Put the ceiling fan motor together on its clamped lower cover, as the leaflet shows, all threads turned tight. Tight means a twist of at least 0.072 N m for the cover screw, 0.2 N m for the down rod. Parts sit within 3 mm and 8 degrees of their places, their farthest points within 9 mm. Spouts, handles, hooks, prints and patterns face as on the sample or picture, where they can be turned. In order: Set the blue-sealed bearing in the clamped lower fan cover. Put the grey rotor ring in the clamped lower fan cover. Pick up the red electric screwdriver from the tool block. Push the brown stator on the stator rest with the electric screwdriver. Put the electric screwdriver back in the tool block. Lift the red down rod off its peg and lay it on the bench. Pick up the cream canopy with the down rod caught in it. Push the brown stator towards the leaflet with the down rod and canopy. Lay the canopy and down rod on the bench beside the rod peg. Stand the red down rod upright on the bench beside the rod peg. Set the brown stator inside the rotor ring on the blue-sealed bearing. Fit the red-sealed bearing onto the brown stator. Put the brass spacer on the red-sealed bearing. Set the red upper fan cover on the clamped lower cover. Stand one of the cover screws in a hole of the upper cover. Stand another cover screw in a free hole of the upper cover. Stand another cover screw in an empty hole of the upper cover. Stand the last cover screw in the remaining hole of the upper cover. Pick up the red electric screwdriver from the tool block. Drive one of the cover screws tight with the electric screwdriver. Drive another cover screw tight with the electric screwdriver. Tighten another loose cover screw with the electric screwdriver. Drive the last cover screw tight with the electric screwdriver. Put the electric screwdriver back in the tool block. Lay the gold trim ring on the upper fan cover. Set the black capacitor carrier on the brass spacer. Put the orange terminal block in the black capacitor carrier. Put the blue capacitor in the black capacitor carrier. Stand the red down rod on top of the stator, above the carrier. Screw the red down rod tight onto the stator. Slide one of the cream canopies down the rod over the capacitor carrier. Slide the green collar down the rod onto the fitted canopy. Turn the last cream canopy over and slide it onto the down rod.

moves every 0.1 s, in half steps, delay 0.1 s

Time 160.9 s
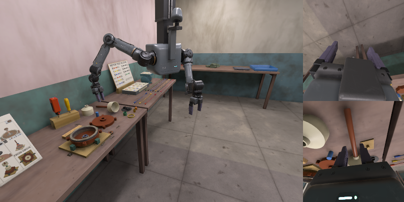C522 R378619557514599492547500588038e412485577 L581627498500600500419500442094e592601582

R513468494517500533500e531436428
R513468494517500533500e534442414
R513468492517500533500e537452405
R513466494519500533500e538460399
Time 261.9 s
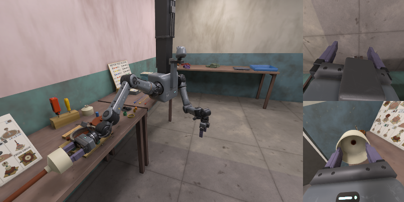C522 R397614366442512419419500558071e458560481 L611694518500600500441500419094e595668602

R470520468497498501500
R474514471
R477506474
R481502475
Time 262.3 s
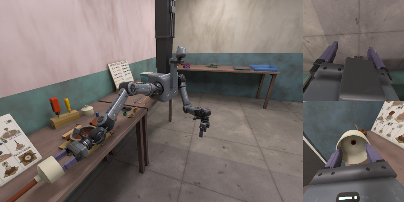C522 R391617359443512419418500557071e455571478 L611694519500600500441500419094e595668602

R481504473
R481504473
R483504476
R486502479
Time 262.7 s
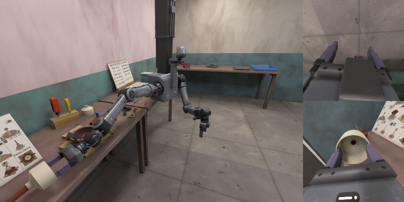C522 R387618353443512419418500557071e454583476 L611694518500600500441500419094e595668602

R488500484
R492500485
R486500491
R478500503497502501500
